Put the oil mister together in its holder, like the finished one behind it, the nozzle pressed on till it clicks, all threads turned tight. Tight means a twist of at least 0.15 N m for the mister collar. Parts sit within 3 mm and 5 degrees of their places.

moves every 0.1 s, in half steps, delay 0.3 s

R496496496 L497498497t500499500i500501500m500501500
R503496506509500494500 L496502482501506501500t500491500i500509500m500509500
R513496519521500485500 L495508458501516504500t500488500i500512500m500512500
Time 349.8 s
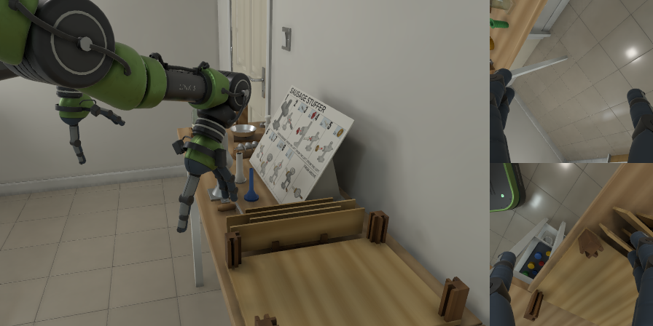C523 R479596421500600500557500582126t500425646i512574647m488574647e442510368 L399588501527588539450548428126t500575645i512426647m488426647e343525420

R518488524534500475500 L494514431501528507500t500489500i500511500m500511500
R514472520541500471500 L491516416501538510500t500489500i500511500m500511500
R510458513546500469500 L491518408503544511500t500489500i500511500m500511500
R504448507547500468500 L490520407503550514500t500489500i500511500m500511500
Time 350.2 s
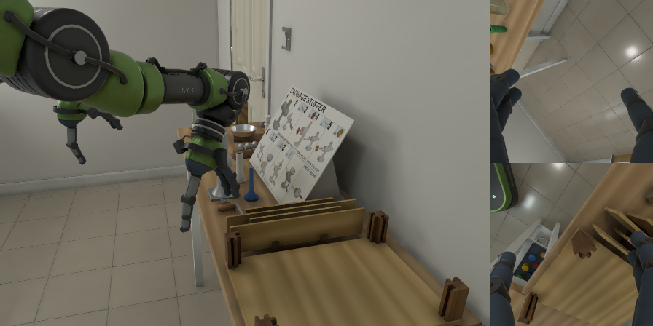C523 R480596423505600507557492582126t500425646i512574647m488574647e440514366 L399589497528588538445547431113t500566646i512436647m488436647e342527418

R497432494548500467500 L490522404504556516500t500489500i500511500m500511500
R486414480550500465500 L491524402504564518500t500489500i500511500m500511500
R476402467548500467500 L491524397503570520500t500489500i500511500m500511500
R472404460543500469500 L491524385504582524500t500489500i500511500m500511500
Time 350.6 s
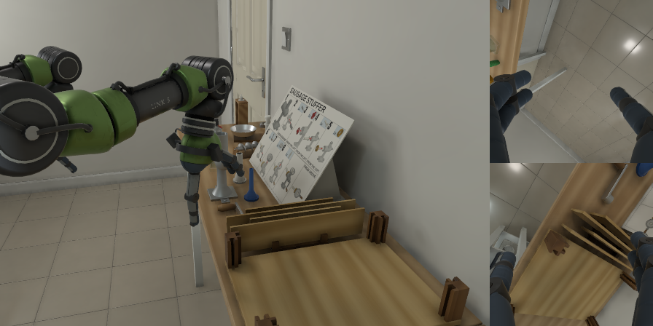C523 R483589426523592532553461575126t500425646i512574647m488574647e430530352 L397592482531590531426544449087t500553646i512448647m488448647e338535407

R475418463533500476500 L488526374505592526500t500494499i500505499m500505499
R482450476 L489528368505598528500t500499500i500501500m500501500
R492476489509500494500 L489528368505600528500t500494499i500505499m500505499
L489528368505600528500t500482496i500514498m500514498
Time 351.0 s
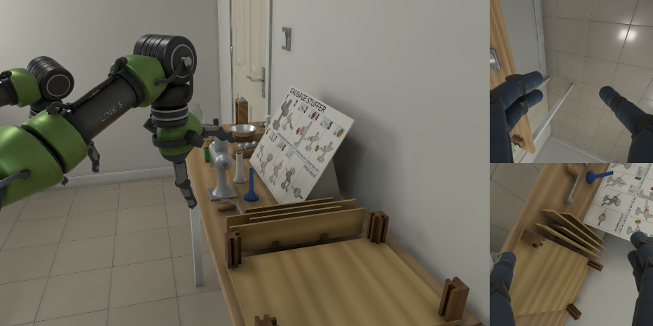C523 R479573422539574555542433561126t500425646i512574647m488574647e418543335 L396597463531593520407534487062t500540646i512461647m488461647e334542396

L490528367504600527500t500498500i500502500m500502500
L490530358504600530500t500504501
L487530350503600528500
L486532343504594527500
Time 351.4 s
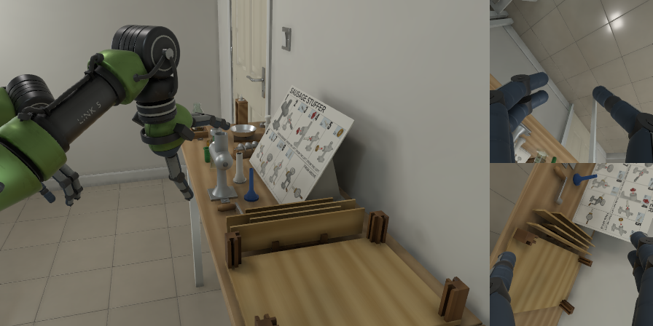C523 R478569420542569559539428557126t500425646i512574647m488574647e415545330 L394602440523597507412517545043t500529644i512469645m488469645e326547382

L486530346503584523500
L487526367503564517500
L491520400500544511500
L495512443500524506500
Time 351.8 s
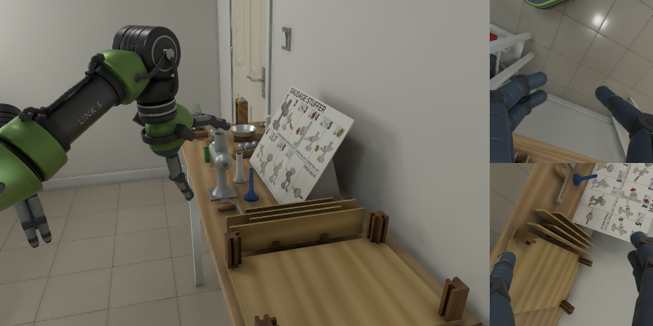C523 R478569420542569559539428557126t500425646i512574647m488574647e415545329 L392607414507600500450503586055t500537646i512464646m488464646e316549372

L497506475
hold
hold
hold
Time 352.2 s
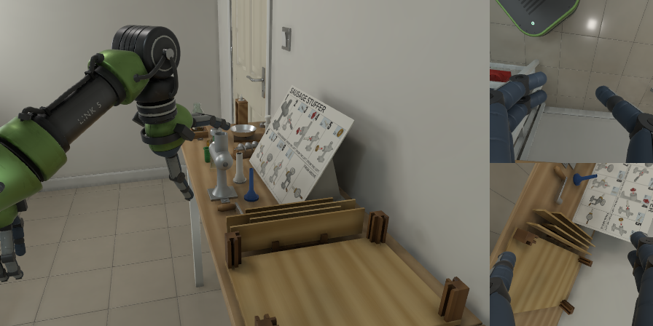C523 R478569420542569559540428557126t500425646i512574647m488574647e415545330 L391611398500600501474499597056t500537646i512464646m488464646e310550369

hold
hold
R496498499 L499498499
L499496499
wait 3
